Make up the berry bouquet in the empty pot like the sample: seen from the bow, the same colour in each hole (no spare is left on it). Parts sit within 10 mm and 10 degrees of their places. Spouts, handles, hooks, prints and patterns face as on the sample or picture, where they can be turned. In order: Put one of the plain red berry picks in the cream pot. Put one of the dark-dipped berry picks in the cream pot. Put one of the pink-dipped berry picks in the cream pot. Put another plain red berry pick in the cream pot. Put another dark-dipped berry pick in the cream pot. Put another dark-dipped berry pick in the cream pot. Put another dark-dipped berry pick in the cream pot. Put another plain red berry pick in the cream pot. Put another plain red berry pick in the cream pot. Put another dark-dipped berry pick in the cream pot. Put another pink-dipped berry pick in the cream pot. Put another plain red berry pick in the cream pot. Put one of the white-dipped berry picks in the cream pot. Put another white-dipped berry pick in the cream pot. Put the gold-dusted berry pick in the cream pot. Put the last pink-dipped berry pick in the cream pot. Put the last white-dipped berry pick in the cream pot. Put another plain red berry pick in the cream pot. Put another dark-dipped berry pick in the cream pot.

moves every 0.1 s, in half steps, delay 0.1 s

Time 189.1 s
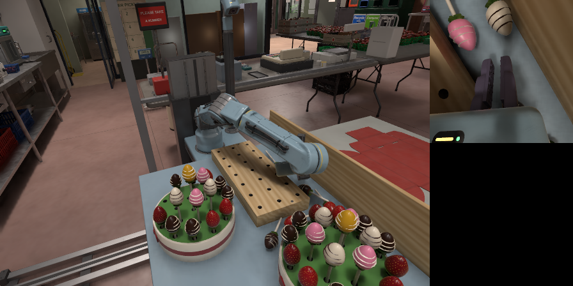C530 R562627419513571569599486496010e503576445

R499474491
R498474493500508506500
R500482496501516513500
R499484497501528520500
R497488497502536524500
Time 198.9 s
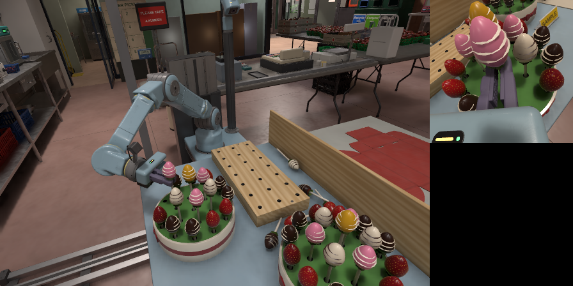C530 R464596372591519463462500407005e449556461

R500512500
R500510500
R500510500
R500510500
R500512500
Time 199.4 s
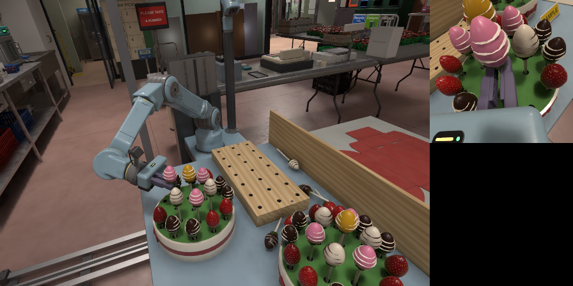C530 R464599372591519463463500407005e448557461

R500512500
R500510500
R500510500
R500512500
R498512499
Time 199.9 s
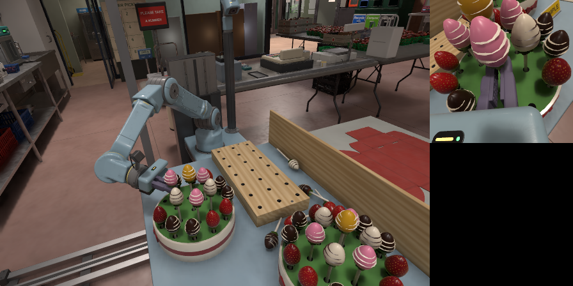C530 R464602372591519463463500407005e448558460

R498512499
R500512500
R500512500
R500510500
R500510500
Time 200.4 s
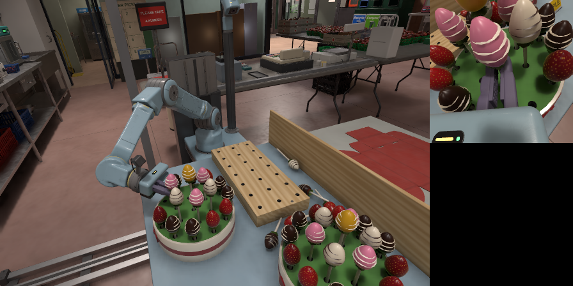C530 R464605372591519463463500407005e447560459

R500510500
R500508500
R500504500
hold
hold
R500500500500500500514
